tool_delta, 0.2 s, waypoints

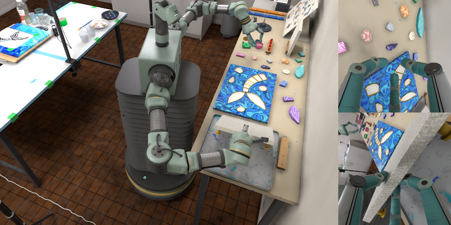R 321 900 704, 31 53 79, -20 85 -49, 11, tips 0 -21 146, 7 7 143, -6 7 143. L 555 914 1458, 55 80 -25, 81 -58 -8, 30, tips 0 23 147, 20 -11 147, -20 -12 147. Base. Camera 1074, 0 73 68, 100 0 0

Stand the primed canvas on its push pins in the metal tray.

R499547505505500501499t500531481i497480492m503480492 L557505498503517485501t500500500i500500500m500500500 B500500500
